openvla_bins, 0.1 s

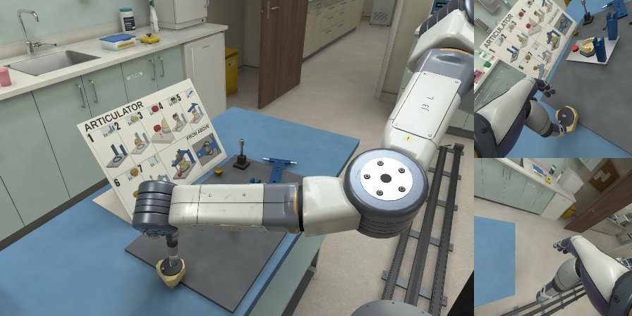R 387 -536 1003, 0 84 54, -38 -50 78, 96, tips 15 -12 123, 21 106 124, 4 106 125, -13 107 122, -28 104 102. L -143 183 693, 0 84 55, 35 51 -78, 72, tips 15 -3 124, 24 -90 125, 7 -90 125, -10 -40 66, -21 -39 59. Base. Camera 630, 0 -84 -54

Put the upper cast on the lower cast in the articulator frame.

128 128 128 128 128 128 255 128 128 128 128 128 128 128 128 128 128 128 128 128 128 128 127 133 127 129 131 129 191 128 128 128 128 128 128 128 128 128 128 128 128 128 128 128 128 128 128
